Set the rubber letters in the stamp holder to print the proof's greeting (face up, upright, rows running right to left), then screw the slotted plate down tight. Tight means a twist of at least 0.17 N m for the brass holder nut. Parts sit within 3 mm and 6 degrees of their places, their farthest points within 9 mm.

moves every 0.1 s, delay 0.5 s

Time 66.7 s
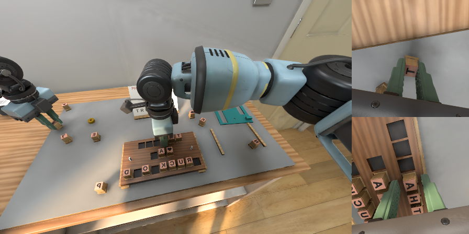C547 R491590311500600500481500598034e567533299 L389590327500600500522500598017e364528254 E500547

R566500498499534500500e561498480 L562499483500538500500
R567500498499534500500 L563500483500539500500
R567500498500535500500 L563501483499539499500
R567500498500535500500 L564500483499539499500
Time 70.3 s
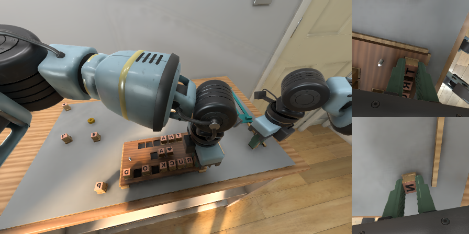C547 R567594308500600500591500541017e631535265 L517591293500600500520500402017e441523297 E500547

hold
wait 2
R500496500 L500496500
R500488500 L500490500
R498479500500499500500 L498483501
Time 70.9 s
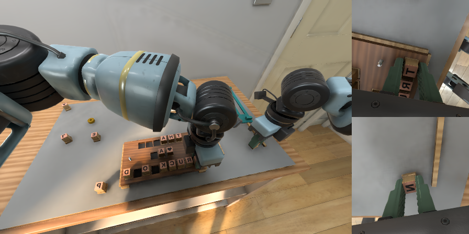C547 R567594308500600500591500541017e631535265 L517592293500600500520500402031e441523298 E500547

R494472500500498500500e495485503 L495478502
R483474500500493500500 L484480503500498500500
R468482500499485500500 L467487506500496500500
R453491501499478499500 L452494509500494500500
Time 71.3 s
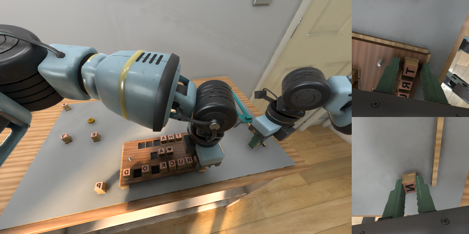C547 R567593308500600500591500541017e631535265 L517591293500600500520500402034e441523297 E500547

R444497501500474500500 L442498511499493500500e444498491
R440500501500472500500e457493536 L438500512499492500500e440499486
R439500500500471500500e452494534 L438500511500492500500e440503482
R438499500500471501500e449496531 L438500511500492500500e442504477
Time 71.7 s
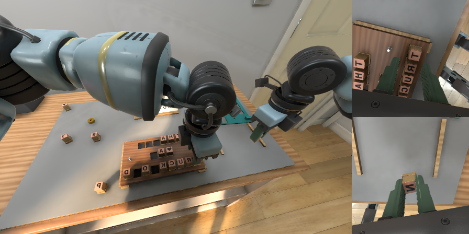C547 R562583309500600500588500548017e629530267 L512583294500600501522501402034e437519297 E500547

R438500500500471501500e448498527 L437500512500493501500
R439500501501472501500 L438500512500493501500
R440500501501472500500 L438500512500492500500
R440501501500472500500 L438501511500492500500
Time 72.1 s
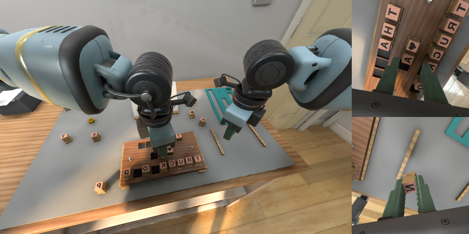C547 R538581309501600500563500577017e613527282 L487582299501600500532500405034e414518293 E500547

R441501501500472501500e444502510 L438500511500492501500e461510464
R449502500500476501500e451501505 L438500512500492501500e467507464
R463503500501482500500 L439499512500492500500
R478505501501489500500 L440500512500493500500
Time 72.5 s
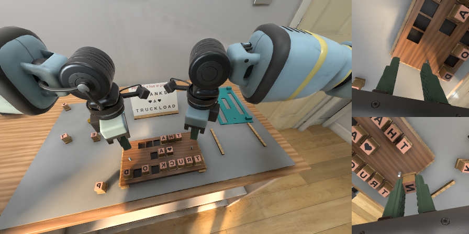C547 R512581309500600500525500597017e590526294 L461581304500600501543500409034e390520281 E500547

R490505501500495501500 L441502512500493501500
L449505510500493501500
L461508507500495500500
R501500500 L476509505500497500500
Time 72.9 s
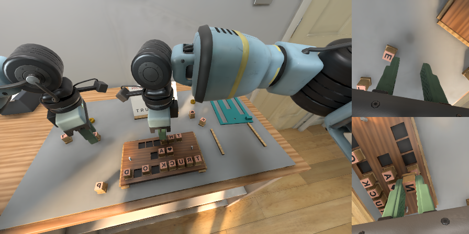C547 R489582309500600499487501599017e567527299 L434582309500600501553500415034e372525266 E500547

L490509502
L498506501
hold
L500501500
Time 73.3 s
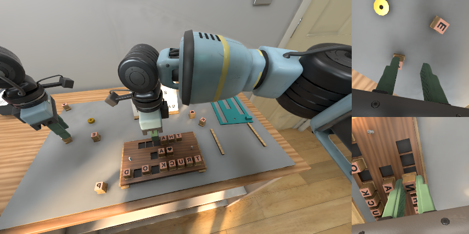C547 R484583309500600500480500598017e561528299 L410583313500600500562500421034e363530253 E500547

hold
hold
R500506500 L500505500e500497499
R500513500 L499510500
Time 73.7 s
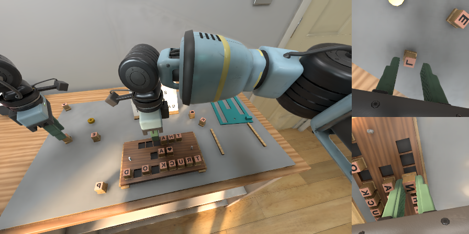C547 R484583310500600500480500598017e561529299 L405586314500600500563500422034e362532250 E500547

R500515500 L499513500
R500513501 L499513500
R500512500 L500511500
R500510500 L500507500500500500466
R500507500 L500504500
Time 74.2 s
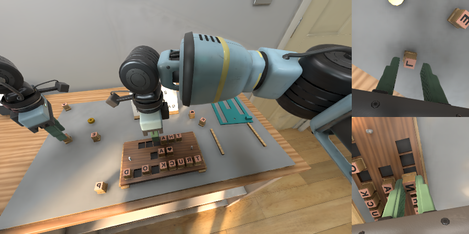C547 R484584310500600500480500598017e561529299 L405587314500600500563500422034e362532250 E500547

R500506500
R500504500 L500500500
hold
hold
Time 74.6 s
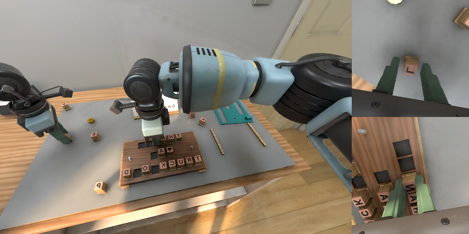C547 R485591309500600500480500598017e561532299 L405593314500600500563500422034e362533250 E500547

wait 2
R500501500500500499517
hold
R500501500500500500500
hold
R500496500 L500496500
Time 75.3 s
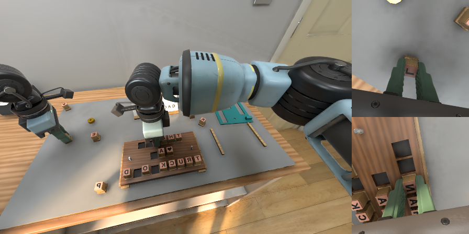C547 R485592310500600500480500598017e561534300 L405593314500600500563500422017e362533251 E500547

R499490500 L500488500
R500483501500502500500e499488499 L501479500500501500500
R502478502500505500500e502483498 L504472499500504500500
R506479506500515500500e505486499 L511473496500514500500
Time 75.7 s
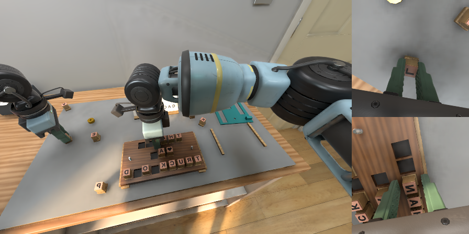C547 R485593310500600500480500598034e561534300 L405593314500600500563500422017e362533250 E500547

R511486512500530500500e509492498 L522481493500528500500
R516496516500543500500e513495499 L531493490499539500500
R519498520500551500500e515495499 L537497488500547500500
R521500521500555500500e515497499 L540499486500551500500
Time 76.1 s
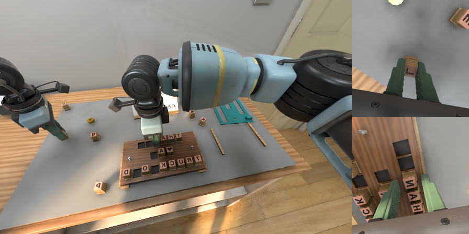C547 R485587310500600500482500598034e561531299 L405586314500600500562500422017e362532250 E500547

R521500522500557500500e514498499 L540500486499552499500
R521500522500557500500e514496498 L540501486499552499500
R521500522499557500500e513496498 L540500487500552499500
R521500522499557500500e511496498 L541500486500553500500
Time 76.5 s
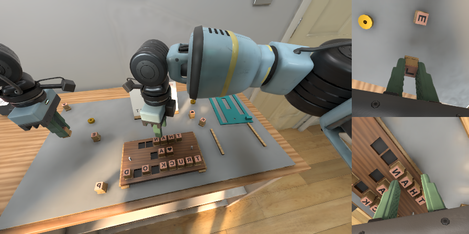C547 R490583315500600500531500595034e564527299 L416580311500600500521500402017e364529253 E500547

R521499522500557500500e510495498 L541499487499553500500
R521501522500557500500e510497498 L540501486499552499500
R520500522500557500500e509498498 L540500487499552499500
R520501521500557500500e507499499 L540500487500552500500
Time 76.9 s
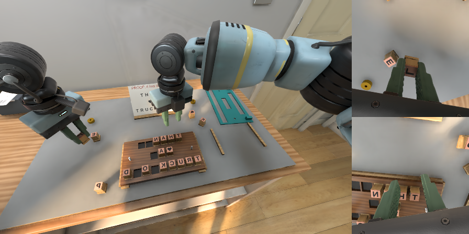C547 R499582324500600500591500541034e570525298 L433580305500600500447500415017e368526260 E500547

R520501521500555500500e505497499 L540500487500552500500
R518504518500548500500e505499499 L540500486499553499500
R513508513500536500500e504503500 L540500486499553499500
R508510508500522500500e501504501 L539500487499551500500
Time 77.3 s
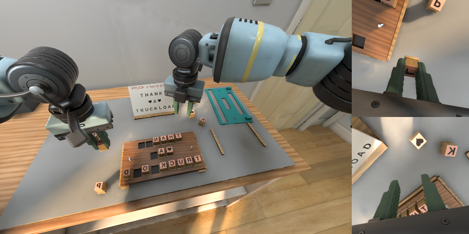C547 R508583334500600500591500458034e575524297 L450580299500600500403500477017e377525271 E500547

R503509504500510500500 L539501487500551500500
R501506501500503500500 L534502489500544499500e533501516
L525504492500533499500
L515505495500521500500
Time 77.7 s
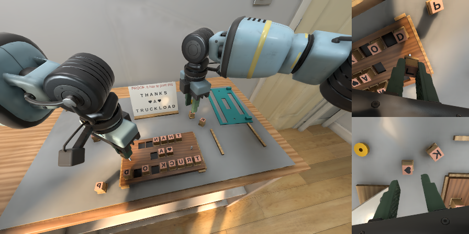C547 R516584342500600500538500408034e578524297 L468580293500600500415500553017e390524282 E500547

L507505498500509500500
L502503499
hold
L500500500500500500500
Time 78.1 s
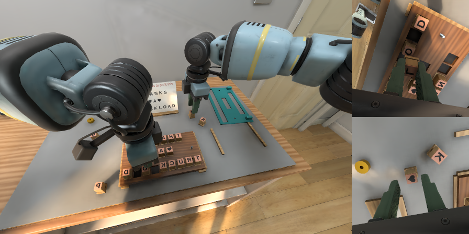C547 R517587344500600500524500403034e578524297 L483580288500600500468500595017e405524291 E500547

hold
hold
R500505500500501500500 L499506500
R499510499 L499511500
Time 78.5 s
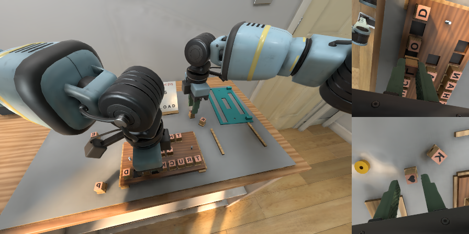C547 R517587344500600500525500403034e578524297 L486582287500600500480500598017e409525293 E500547

R499514499500501500500 L499514501
R500514499500501500500 L500514501
R500511500 L500512500
R500507500500500500466 L500509500
R500503500 L500507500
R500501500 L500507500
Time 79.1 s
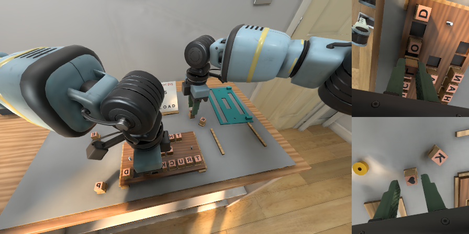C547 R517589344500600500524500403034e578526297 L486584287500600500480500598017e409526293 E500547

hold
hold
hold
hold
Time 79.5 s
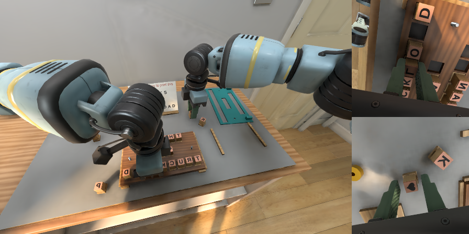C547 R517594343500600500523500403031e578528298 L486590287500600500480500598017e409529294 E500547

L500501500500500500517
hold
hold
hold
R500496500 L500496500
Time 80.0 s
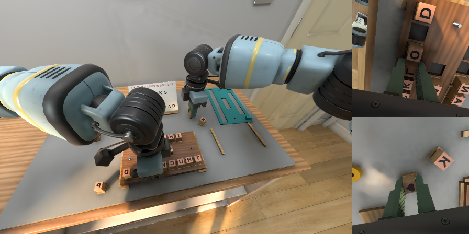C547 R517594343500600500523500403017e578528298 L486591287500600500480500598017e409530294 E500547

R500488500 L500490500
R499479499500499500500 L498483501500498500500
R498472497500495500500 L495478503500495500500
R495474492500485500500e499485497 L486480509500486500500e484486492
R489482484500470500500e498488498 L473487518500473500500e472489486
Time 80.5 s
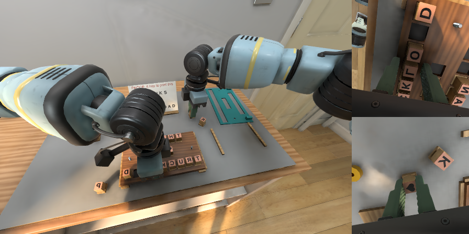C547 R517594343500600500523500403017e578528298 L486591287500600500480500598034e409531294 E500547

R483491478500457499500e497495499 L460494526500460500500
R480497474500449499500e496502501 L452499531500452500500
R479500472500444500500e496502501 L449500533500449500500
R479501471500443500500e495502501 L449500534500448501500
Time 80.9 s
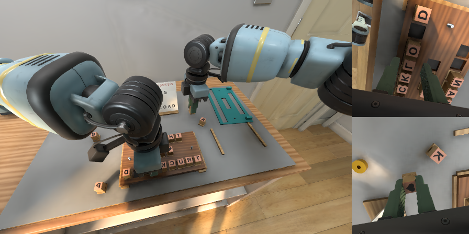C547 R516586343500600500526500403017e578525297 L485585288500600500477500597034e408527293 E500547

R479500471500443500500e492503502 L448500534500447501500
R479500471500443500500e491503502 L448500534501447501500
R479500471500443500500e489502502 L448500534501448501500
R479501471500443500500e488503502 L449500534500448501500
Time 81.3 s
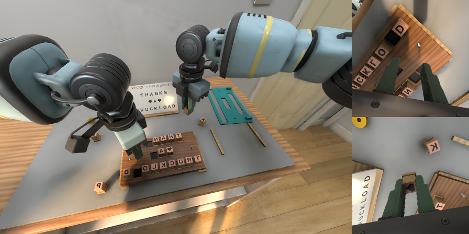C547 R510581334500600500575500434017e577522297 L470582298500600500430500572034e393525285 E500547

R479500471500442500500e486504502 L448500534500447501500
R479500472500442500500e485504502 L448501534501447501500
R479500472500443500500 L448500534501447501500
R479500472500445500500 L449499535501448501500
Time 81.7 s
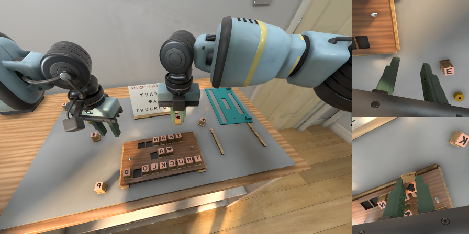C547 R501581322500600500599500512017e574523297 L447582313500600500400500501034e380527275 E500547

R482504475499452500500 L449501535501447501500
R487504482500464500500e487504501 L449500535501447501500
R492505489500477500500e492501500 L449501534501448501500
R496504495500490500500 L451501534501449501500
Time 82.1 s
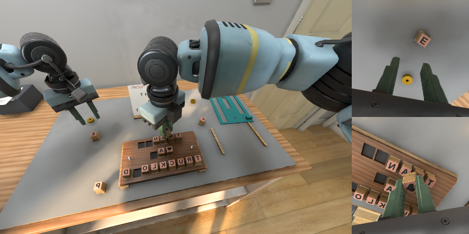C547 R492581309500600500556500583017e568524298 L425581327500600499429499430034e374528269 E500547

R499503499500497500500 L458504529500456501500
L469508523501467501500
L482510514501480501500
L492509507
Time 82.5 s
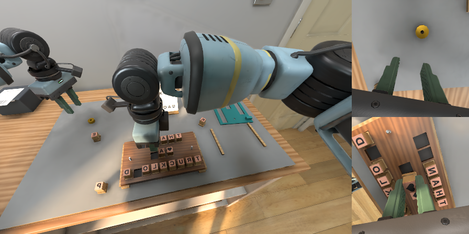C547 R485583299500600500490500599017e562528299 L402582342500600499499499400034e375529270 E500547

L499506503501498500500
hold
hold
L500500500
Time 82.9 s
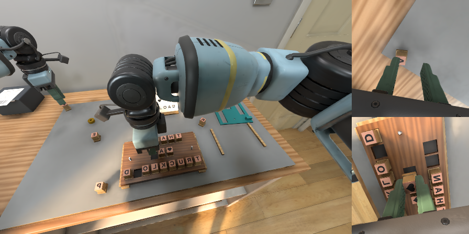C547 R483584298500600500480500598017e561528299 L384584354500600499560499420034e381531277 E500547

hold
R500503500 L499503500500501500500
R500509500 L499508499500502500500
R500513500 L499512499
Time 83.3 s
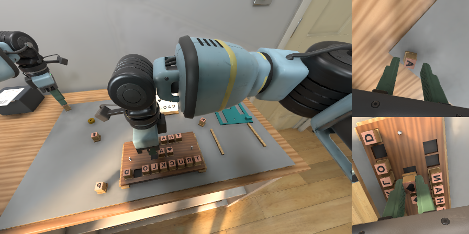C547 R484584298500600500480500598017e561528299 L382586356500600500567500425034e382532278 E500547

R500514500 L499513499500501500500
R500513500 L499512499
R500511500 L500510499
R500508500 L501505500500500500466
R500507500
